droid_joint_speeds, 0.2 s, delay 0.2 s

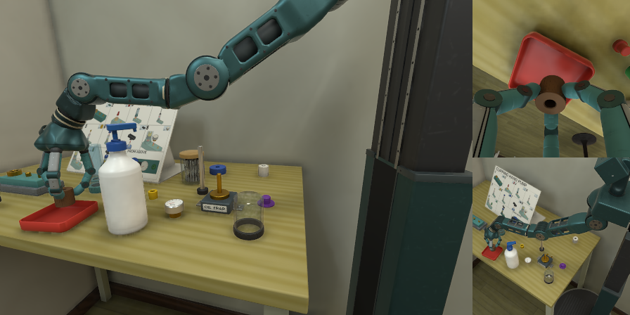R joints -12 48 46 2 -52 -164, 681 162 71, 0 22 -98, -100 1 0, 31, tips 0 -24 152, 20 12 152, -21 12 152. Torso joints 811. Base. Camera 205 562 261, 16 -96 -24, -99 -16 -2

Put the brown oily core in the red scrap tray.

[-0.01, 0.06, -0.36, 0.01, 0.30, -0.01, 0.89, 0.000, 0.000, 0.000, 0.000, 0.000, 0.000, 0.000, 0.000, 0.000, 0.000, 0.000, 0.000, 0.00]
